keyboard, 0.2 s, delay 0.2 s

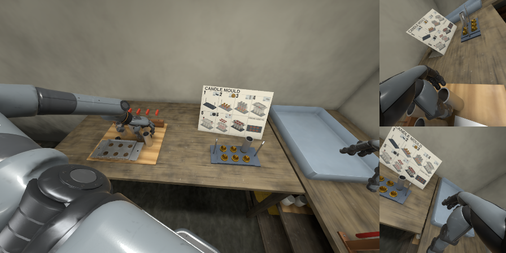R 504 349 182, 1 100 -1, 32 1 95, 96, tips 17 -13 122, 29 106 123, 6 107 125, -18 107 121. L -248 538 484, 0 100 -1, -83 0 -56, 49, tips 17 -14 123, 27 -79 125, 6 -80 125, -13 -40 66. Base. Head 27 45. Camera 647, 0 70 71, 100 0 0

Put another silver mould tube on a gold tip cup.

L> x6 thumb 0 -5 0 index 0 5 0 middle 0 5 0
